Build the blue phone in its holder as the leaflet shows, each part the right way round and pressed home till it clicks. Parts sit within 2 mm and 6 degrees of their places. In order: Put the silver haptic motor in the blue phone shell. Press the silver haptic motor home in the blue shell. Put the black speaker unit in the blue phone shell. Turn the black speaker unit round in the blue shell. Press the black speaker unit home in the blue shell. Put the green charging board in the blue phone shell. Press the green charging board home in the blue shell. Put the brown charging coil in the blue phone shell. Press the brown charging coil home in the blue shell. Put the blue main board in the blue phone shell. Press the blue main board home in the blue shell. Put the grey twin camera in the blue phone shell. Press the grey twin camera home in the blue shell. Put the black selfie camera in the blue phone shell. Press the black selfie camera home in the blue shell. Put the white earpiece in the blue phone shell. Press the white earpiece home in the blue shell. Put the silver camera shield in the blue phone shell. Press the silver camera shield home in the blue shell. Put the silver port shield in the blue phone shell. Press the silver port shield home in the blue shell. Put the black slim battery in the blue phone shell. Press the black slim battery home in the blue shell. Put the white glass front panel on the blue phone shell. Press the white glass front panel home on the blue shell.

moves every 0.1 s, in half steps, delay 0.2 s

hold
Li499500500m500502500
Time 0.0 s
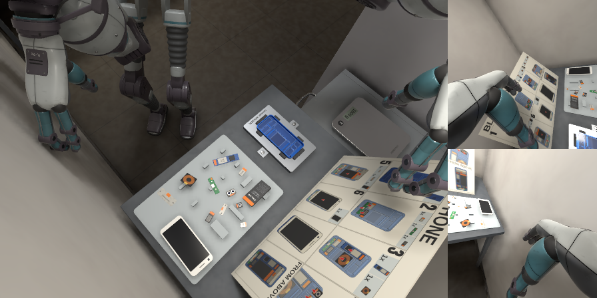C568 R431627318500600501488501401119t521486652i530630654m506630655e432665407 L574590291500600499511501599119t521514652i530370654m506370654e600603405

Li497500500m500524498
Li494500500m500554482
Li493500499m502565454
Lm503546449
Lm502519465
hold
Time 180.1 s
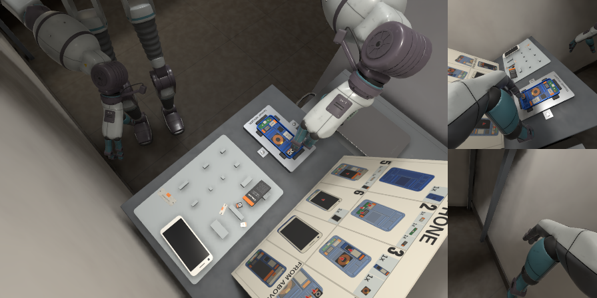C568 R419729350500600500478500402119t521486652i530630654m506630654e334643442 L563645321508599509567488573053t521492653i521391655m509446592e564600442

hold
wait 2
L499506502
L499506502
hold
hold
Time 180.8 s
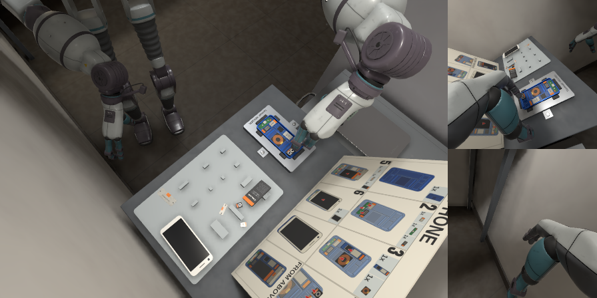C568 R419729350500600500478500402119t521486652i530630654m506630655e334643442 L563646321508599509567488573053t521492653i521392655m509446592e564601442

L497514501496500495500
L493522500490500489500
L491524504490502489500
L493516503492502490500
L499516502
L501522503
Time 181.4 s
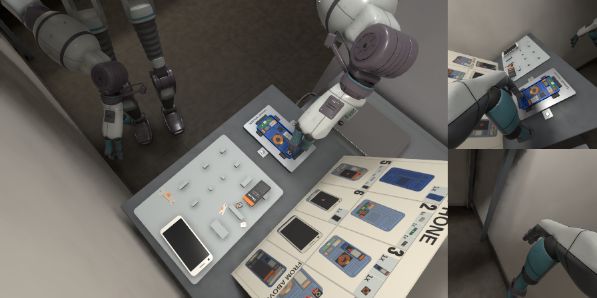C568 R419729350500600500478500402119t521486652i530630654m506630654e334643442 L562649321514599503567488573053t521492653i521392655m509446592e563602446

L502530504
L502536504
L504540505
L505544503i501498500
Li502497501
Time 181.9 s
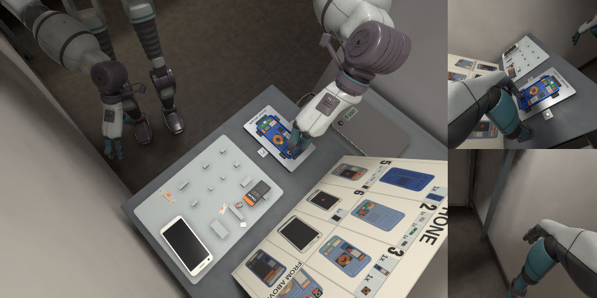C568 R419729350501600500478500402119t521486652i530630654m506630654e334643442 L561649321514599499567491574052t521492653i520394654m509446592e563603448

hold
Li503496501
Li503496501
hold
L503544502i503496501
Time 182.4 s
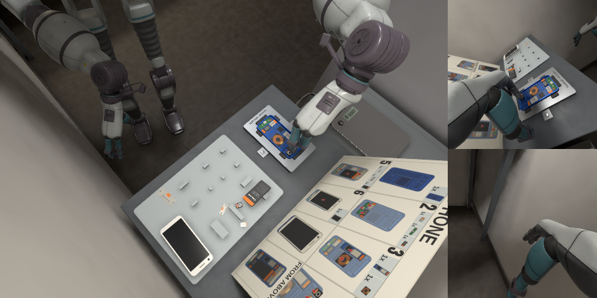C568 R418729351501600500478500402119t521486652i530630654m506630655e334643442 L561650321513599497567494574052t522492653i520393654m509446592e563603449

L503548502i503495501
L505550503
L505552503
hold
Li504495501
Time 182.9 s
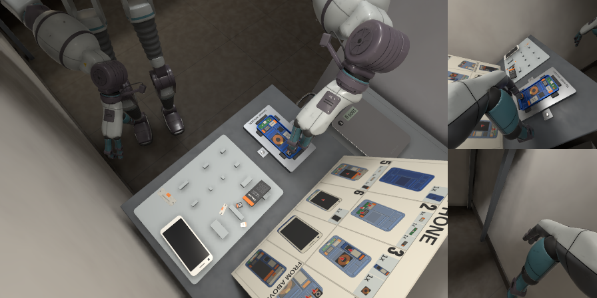C568 R418729351501600500478500402119t521486652i530630654m506630654e334643442 L562650321512599495567495574052t522492653i521393654m509446592e563603449

hold
Li504495502
L502552501
L502550501i503494501
L502542501
L502530501
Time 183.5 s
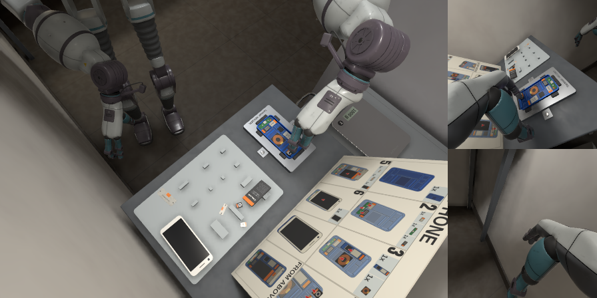C568 R419729351501600500478500402119t521486652i530630654m506630655e334643442 L562650321512599495567496574052t522492653i521393655m509446592e563604450

L503514499
L501498498
L498490499
L498484499
L499484502i499502499
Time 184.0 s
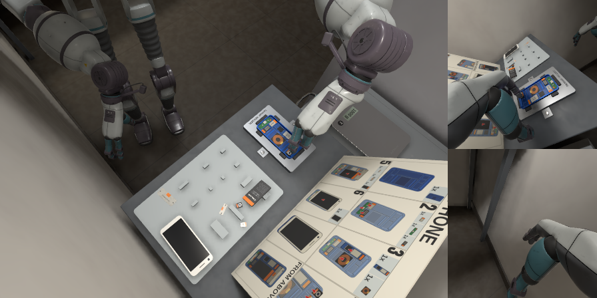C568 R419729350500600500478500402119t521486652i530630654m506630654e334643442 L562649321514599500567491574055t522492653i524389656m509446592e564602448

Li498504499
R499504506500500500500 Li498504499
Li498502500
R499504502 L500506500
hold
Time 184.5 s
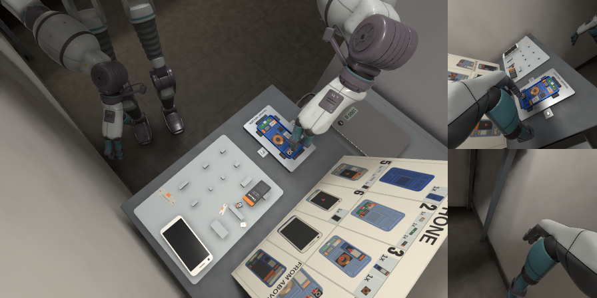C568 R419728350501600500478500402119t521486652i530630654m506630655e334643442 L562646321516599502567488573053t521492653i522391654m509446592e564601447

hold
hold
hold
L497498501502492501500
L494490499503484502500
L489490498505470503500
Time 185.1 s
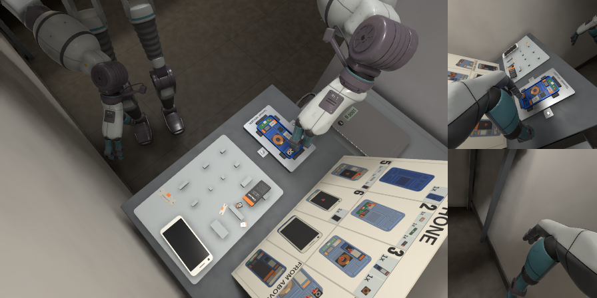C568 R419729350501600500478500402119t521486652i530630654m506630655e334643442 L562646321516599503566488574053t521492653i521392655m509446592e564601447

L485498498506460506500
L482504499507448509500
L480502498508438510500
L480502498508434510500
L478502498507432511500
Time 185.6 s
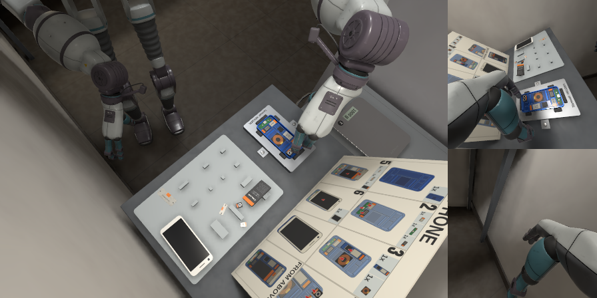C568 R419729350501600500478500402119t521486652i530630654m506630654e334643442 L558644321507599513534486593053t521492653i521392655m509446592e563603448

L476502497504432512500
L478502498502432513500
L478504501502434513500
L479502499500438512500e465540505
L484502500499448509500
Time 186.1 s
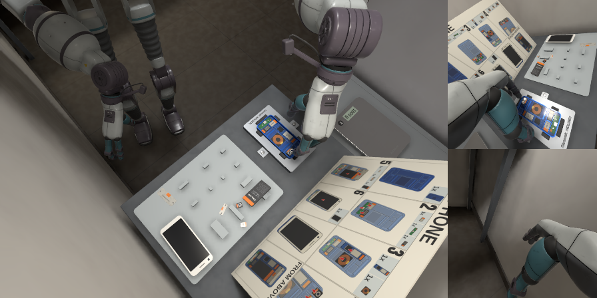C568 R419729350501600500478500402119t521486652i530630654m506630654e334643442 L552644321486598514479483596053t521492653i521392655m509446592e557610450

L486502501499458506500
L490502501500470504500
L490502501500480504500
hold
L499502502500496500500
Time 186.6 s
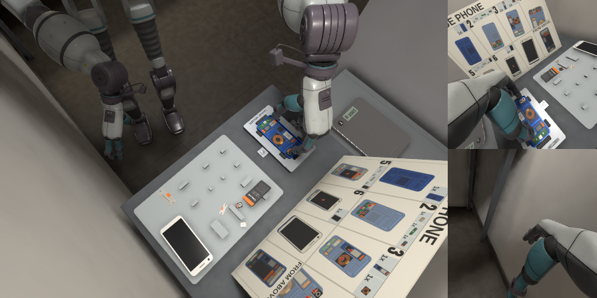C568 R419729350501600500478500402119t521486652i530630654m506630655e334643442 L548644320476597507449481584053t521492653i521392655m509446592e551617450

L500500500
hold
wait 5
L500498500
hold
hold
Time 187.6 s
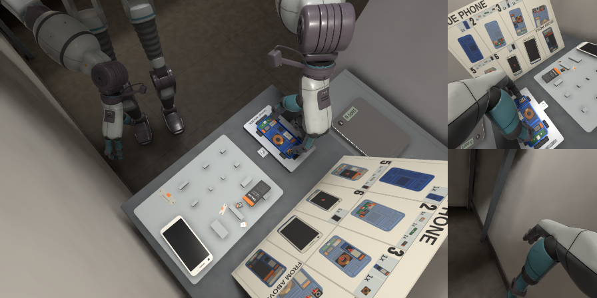C568 R419729350501600500478500402119t521486652i530630654m506630654e334643442 L548644320476597506447481583053t521492653i521392655m509446592e550617450

hold
L501512498
L503520499
L503524499
L502518501
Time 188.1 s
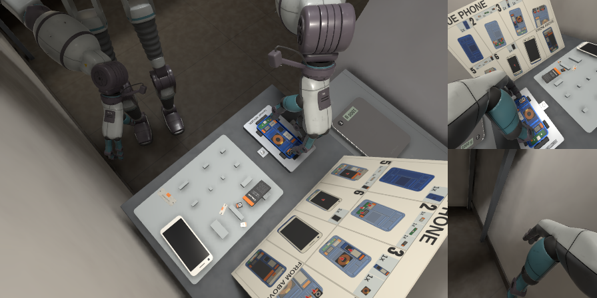C568 R419729350501600500478500402119t521486652i530630654m506630655e334643442 L548646320476597507447481583053t521492653i521392655m509446592e550618450

L499510502
L496504502
L496500502
L496500502
L499498502
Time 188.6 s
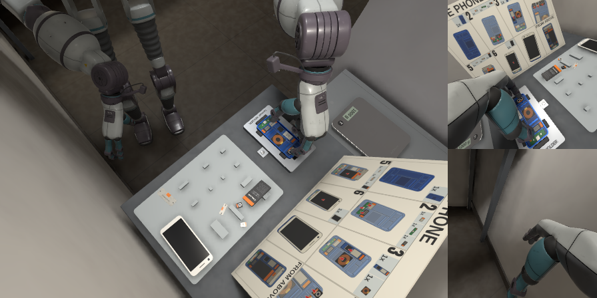C568 R419729350501600500478500402119t521486652i530630654m506630654e334643442 L548648320476597506447481583053t521492653i521392655m509446592e549618451

L500494500
L500488500
L500484500501500498500
L497488505504500489500
L492496509505502480500
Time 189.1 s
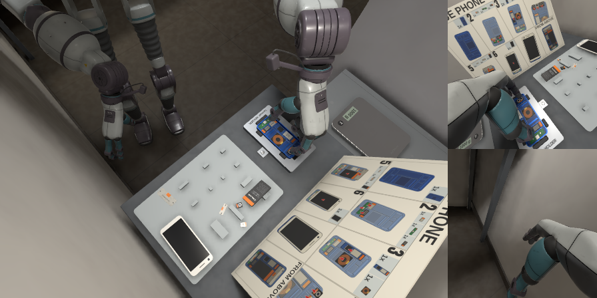C568 R419729350501600500478500402119t521486652i530630654m506630654e334643442 L548646321476597507447481583053t521492653i521392655m509446592e550618451

L489502510505502475500
L492504509504502477500
L494500506
L498500503501500494500
hold
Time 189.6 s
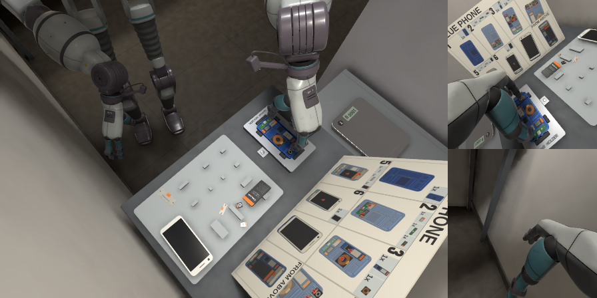C568 R419729350501600500478500402119t521486652i530630654m506630654e334643442 L547646323493599510445488583053t521492653i521392655m509446592e551617451

hold
hold
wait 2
L502508501
L503514502
L502518504
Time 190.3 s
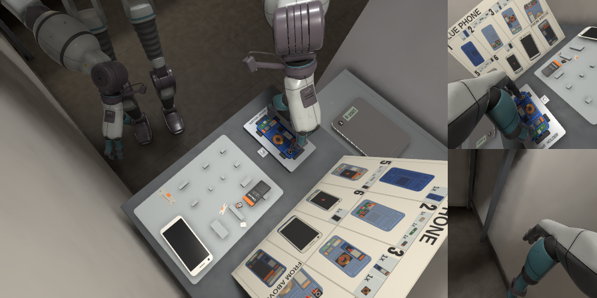C568 R419729350501600500478500402119t521486652i530630654m506630655e334643442 L547646323493599510445488583053t521492653i521392655m509446592e551617451

L502516504
L502514501
L502510501
L500506500
hold
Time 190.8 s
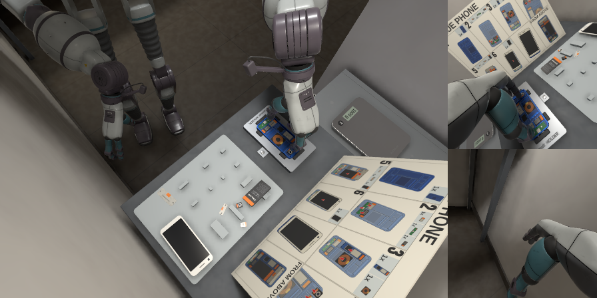C568 R419729350501600500478500402119t521486652i530630654m506630654e334643442 L547649324493599510445488583053t521492653i521392655m509446592e550618452

hold
Li501499500
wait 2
L498506499
L497506498
L495506497
L495504497
L495504497
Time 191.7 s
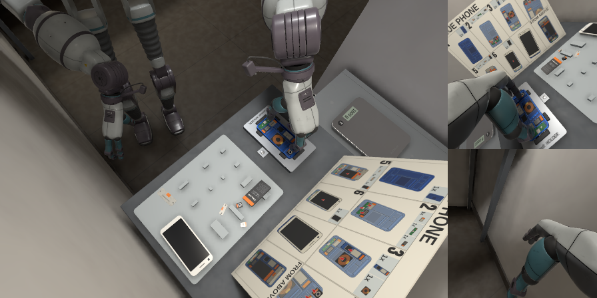C568 R419729350501600500478500402119t521486652i530630654m506630655e334643442 L547650323494599509445489583053t522492653i521392655m509446592e550618452

Li501499500
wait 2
L500502500
L500498500
R500500500 L500494500
L500488500
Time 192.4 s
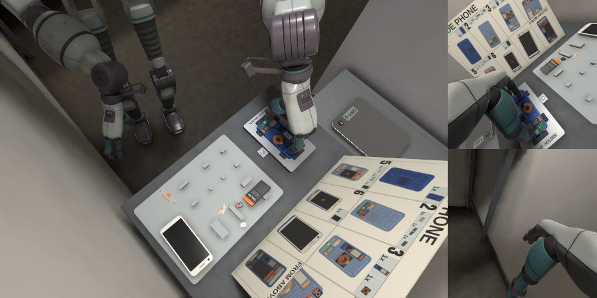C568 R419729350501600500478500402119t521486652i530630654m506630654e334643442 L546650323494599510445488583053t522492653i522391654m509446592e550618451

L500482500i500501500
L502484501i499501500
L502490501
L500498500
hold
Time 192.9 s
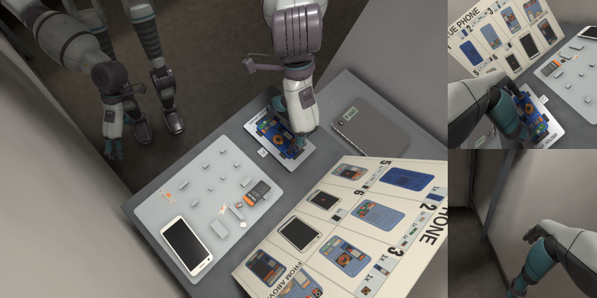C568 R419729350501600500478500402119t521486652i530630654m506630654e334643442 L547647323493599510445488583053t522492653i521392654m509446592e551617451

hold
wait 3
L501492498499492502500
L501486494499484502500
L502488489501472503500
L500496488500460504500
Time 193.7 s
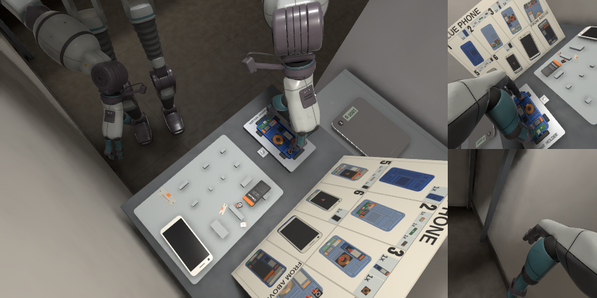C568 R419729350501600500478500402119t521486652i530630654m506630654e334643442 L547645323492599509443488581053t522492653i521392654m509446592e550618449

L499502483499448506500
L500502481497438505500
L501502479498434503500
L499502478496432502500e449528441
L499500478496430502500e448526439
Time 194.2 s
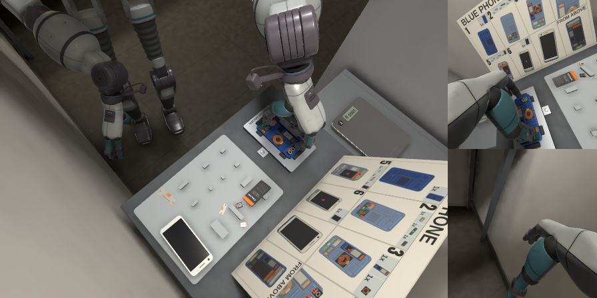C568 R419729350500600500478500402119t521486652i530630654m506630654e334643442 L547645319484599503416485552053t522492653i521392654m509446592e540625439

L498502480496430502500e444524438
L496502479495430501500e440522436
L496500479495434501500
L497502486496452500500
L498502492498472499500
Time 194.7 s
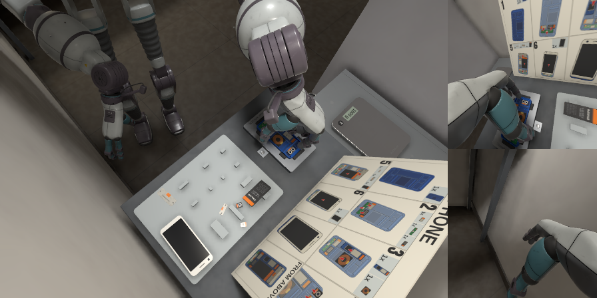C568 R419729350500600500478500402119t521486652i530630654m506630655e334643442 L546645313483598487402482496053t522492653i521392654m509446592e526631424

L502496489499484497500e441522467
L501496491498488499500e381540450
L495504497500486500500e370540452
L495506501501486498500
L498502499502486497500
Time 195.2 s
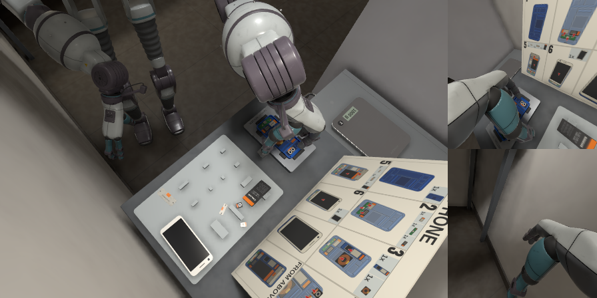C568 R419729350500600500478500402119t521486652i530630654m506630655e334643443 L546644311485597481405481475053t522492653i521392654m509446592e505638415

L501504498499486497500e474500485
L500502496498484499500e461502476
L498500492498476499500e438502463
L496500488498470499500e428498452
L496500488497472498500e437496458
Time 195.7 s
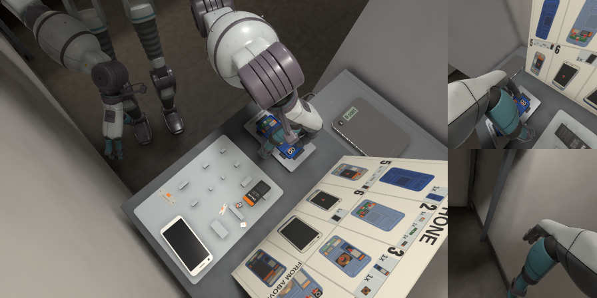C568 R419729350500600500478500402119t521486652i530630654m506630654e334643442 L546645310488597479409481463053t522492653i521392654m509446592e496638409

L497502493498480499500e461496472
hold
L502500501501496498500
hold
hold
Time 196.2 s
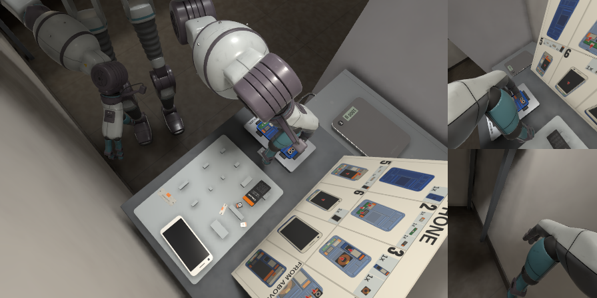C568 R419729350501600500478500402119t521486652i530630654m506630655e334643442 L546645308492597476417480448053t522492653i521392654m509446592e486638403

hold
hold
L500500500
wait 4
L501500498
hold
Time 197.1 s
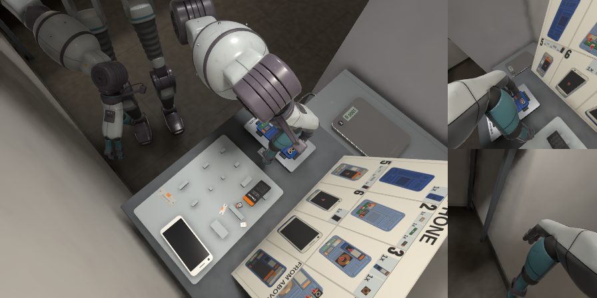C568 R419729350501600500478500402119t521486652i530630654m506630654e334643442 L546645308493597476417481448053t522492653i521392654m509446592e486638403

L501498498
hold
hold
hold
L500506504
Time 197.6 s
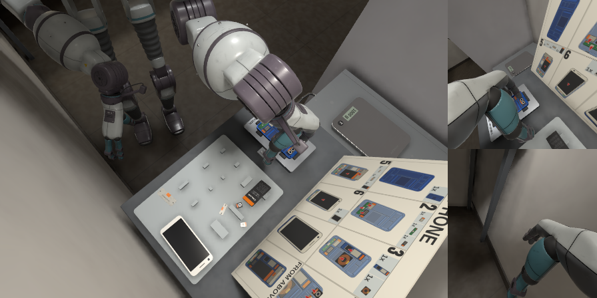C568 R419729350501600500478500402119t521486652i530630654m506630655e334643442 L546645308493597476417481448053t522492653i521392654m509446592e487637402

L500512507500498500500
L501520505
L502520501
L500518500
L498512499
L497506498
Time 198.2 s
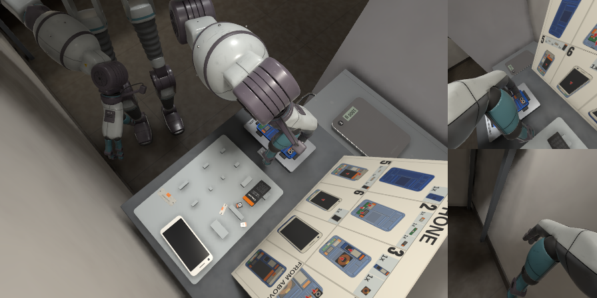C568 R419729350501600500478500402119t521486652i530630654m506630654e334643442 L546649309493597476417481447053t522492653i521392654m509446592e485638404

L496502495
L492500493
L492500493
L496498495
L500494500i501501500
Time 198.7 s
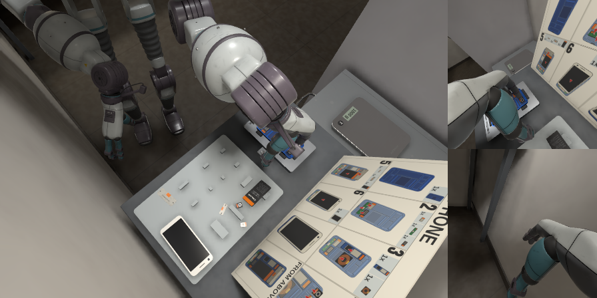C568 R419729350501600500478500402119t521486652i530630654m506630654e334643442 L545649308493597476417481447053t522492653i521392654m509446592e485638404

L502488501
L500484500
L495486492508502502500e474486466
L488492488520502505500e444474438
L484496484525502505500e431464424
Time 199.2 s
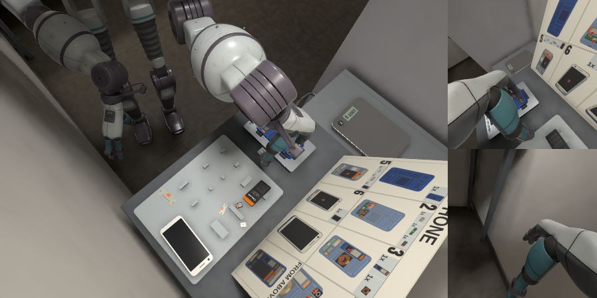C568 R419729350501600500478500402119t521486652i530630654m506630654e334643442 L545647308493597476417481447053t522492653i522392654m509446592e483637401

L486498485524502503500e441466435
L492500490516502500500e465478461
hold
hold
hold
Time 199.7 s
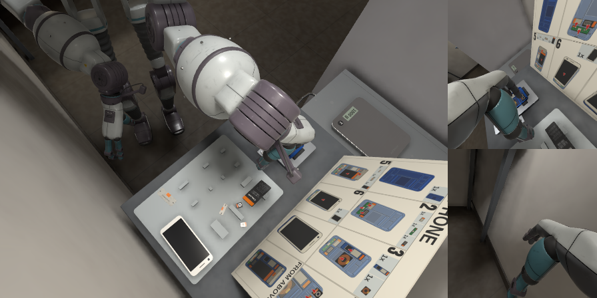C568 R419729350501600500478500402119t521486652i530630654m506630654e334643442 L542647306489599493417487446053t522492653i522392654m509446592e472631388

L498500499
hold
hold
hold
L500508500
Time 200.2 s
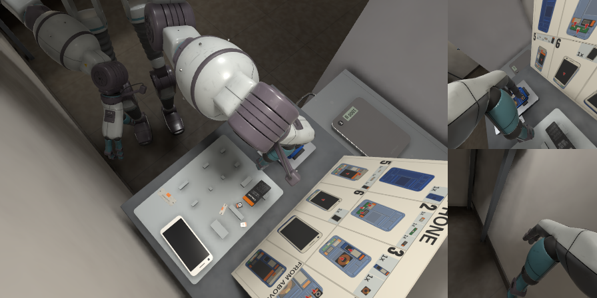C568 R419729350501600500478500402119t521486652i530630654m506630654e334643442 L542646306490599493417488446053t522492653i522392654m509446592e472631388

L497516501e508506510
L496520500e512508512
L498516499e511506509
L500512500e509504505
L500512500e508504507
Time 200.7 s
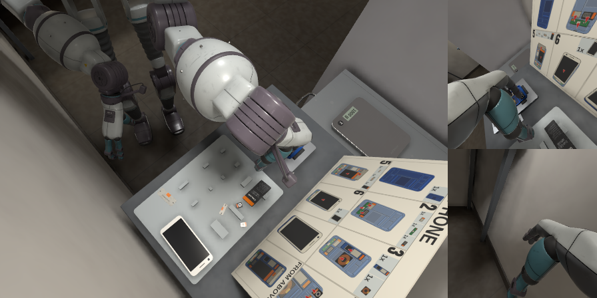C568 R419729350501600500478500402119t521486652i530630654m506630654e334643442 L541650306490599493417488446053t522492653i522392654m509446592e473632390

L497514501i500499500e509504508
L498520499i499499500e509504508
L498524499501500503500e508506510
L497526501e507506509
Li500499501
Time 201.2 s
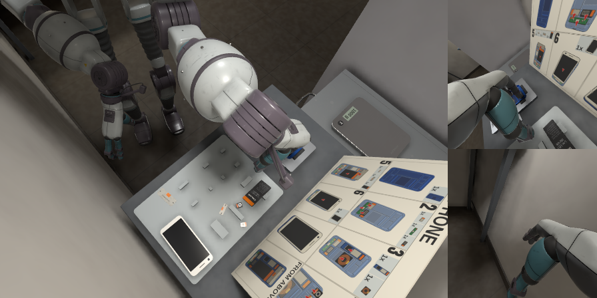C568 R419729350501600500478500402119t521486652i530630654m506630654e334642442 L541650305492599493417490446053t522492653i521392654m509446592e476633392

hold
L499524502
hold
hold
L499504502e480498490
L498486499497504510500e473494484
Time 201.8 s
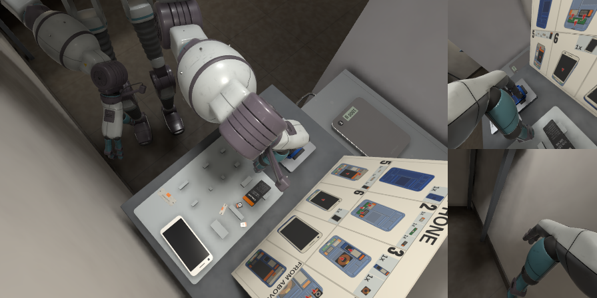C568 R419729350501600500478500402119t521486652i530630654m506630654e334643443 L541651305494600494416492446053t522492653i521393655m509446592e477633392

L492472493495520509500e496500500
L488462486494538506500e535508523
L480474483493552503500e571516549
L478492482493560503500i500501499e576520560
L477502479493564503500e558518555
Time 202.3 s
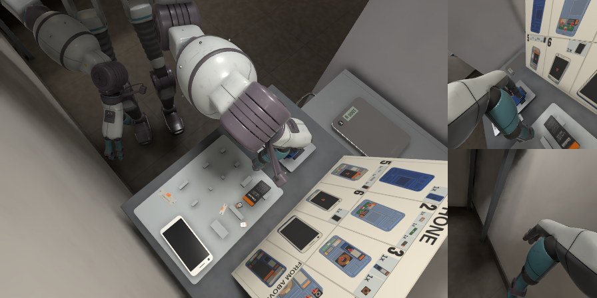C568 R419729350501600500478500402119t521486652i530630654m506630654e334643442 L539645303490599494409488461053t522492653i521391655m509446592e481634395

L476504478494566506500
L476504478494566506500
L476500478492566505500e536510538
L478502478492564505500e572500543
L478502478494564506500e610486550
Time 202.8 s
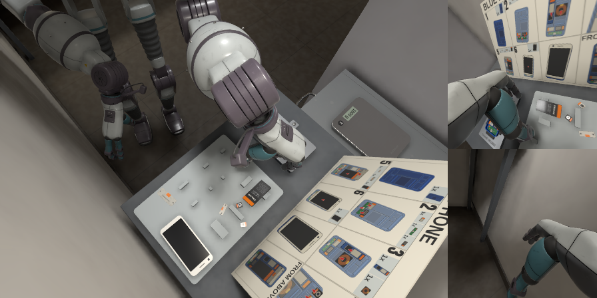C568 R419729350501600500478500402119t521486652i530630654m506630654e334643442 L533645298485599497402486516053t522492653i521392654m509446592e493638406

L480502479496564507500e613476542
L477504479495566509500e580480529
L476504478497566510500
L475500476497566510500
L476500474497564510500
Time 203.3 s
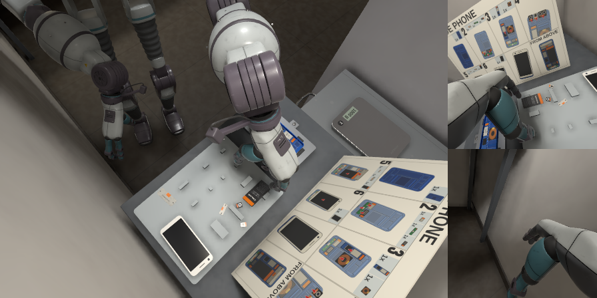C568 R419729350500600500478500402119t521486652i530630654m506630655e334643442 L527645293482598504426484566053t522492653i521392654m509446592e514633414

L477504477497564510500
L480502479498558508500
L482500483499552506500
L486502485499540506500
L490502489500528504500
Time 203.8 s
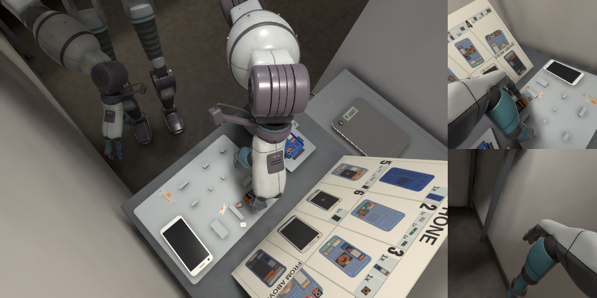C568 R419729350500600500478500402119t521486652i530630654m506630654e334643442 L521645287481597513471482594053t522492653i521392654m509446592e522628411

L494502494500514504500
hold
hold
L500500500500500500500
hold
